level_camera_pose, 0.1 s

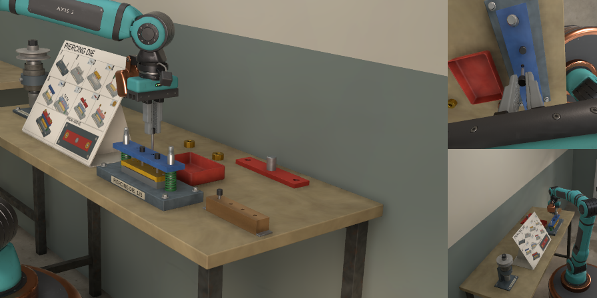R -151 440 1671, 0 100 0, -78 0 -62, 12. Base. Camera 590, 1 28 96, 100 -3 0
R462610668500600500422500438012 B500500500

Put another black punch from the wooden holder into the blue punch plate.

R462611668500600500422500438000
